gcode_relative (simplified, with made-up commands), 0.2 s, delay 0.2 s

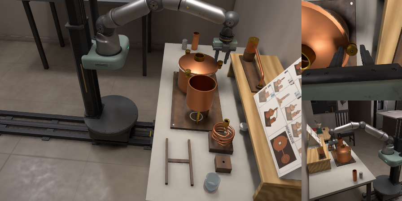R 689 -201 886, -1 0 -100, 100 3 -1, 39. Base. Camera 431 -1342 1596, -7 74 -67, 99 10 1

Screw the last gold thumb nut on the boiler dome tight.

G91 G1 X0.0 Y0.0 Z0.3 A-0.1 B0.1 C11.5 S38.8
